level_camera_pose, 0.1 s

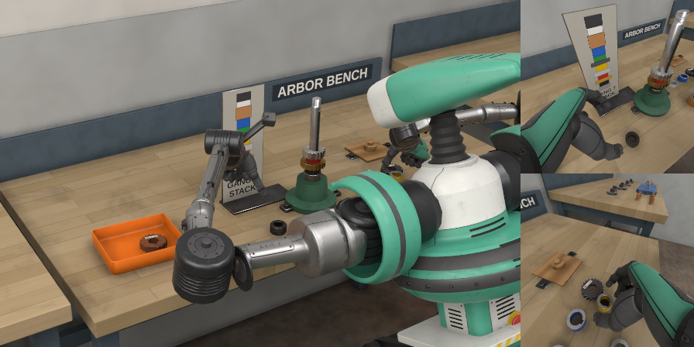R 357 898 1768, -29 86 41, 82 0 57, 33, tips 15 14 124, 15 79 125, 6 43 74, -10 40 66, -22 39 59. L 6 823 1512, 46 87 19, 37 1 -93, 68, tips 15 -5 124, 24 -88 125, 6 -89 125, -10 -40 66, -22 -39 60. Base. Camera 957, 1 47 88, 100 -2 0
R589724692471586541582500557033t500500500i500500500m500500500r500500500l500500500 L502706628546587519537501407068t500500500i500500500m500500500r500500500l500500500 B500500500

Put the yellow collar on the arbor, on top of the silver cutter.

R591727693472586542583500556032l501500499 L501706628546587519537501407068
